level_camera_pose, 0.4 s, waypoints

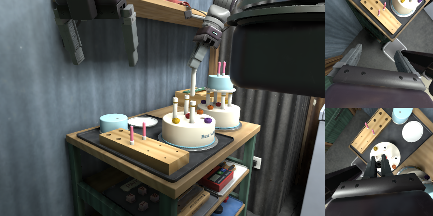R 102 40 747, -43 90 -10, -23 0 97, 17. L -104 11 410, 6 91 42, 99 0 -14, 94. Base. Camera 323, 0 25 97, 100 -2 0
R526510437457590490477500597017 L474503352506591542599500486094 B500500500

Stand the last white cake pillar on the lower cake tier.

R543520444458590490477500597011
